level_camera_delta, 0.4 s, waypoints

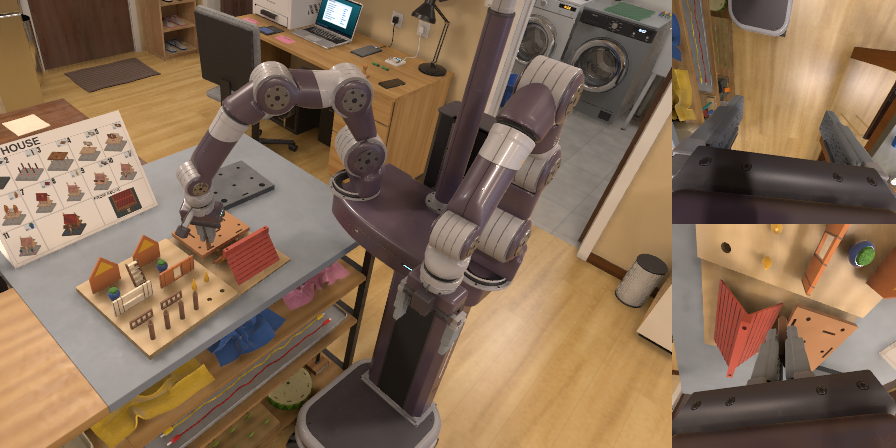R -235 887 1010, 4 97 26, -99 1 12, 11. L 239 715 608, -1 100 0, 71 1 -70, 94. Base. Camera 1013, 7 63 78, 99 -11 0

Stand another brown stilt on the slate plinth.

R485507644501496500489 L500500500500500500500 B500500500
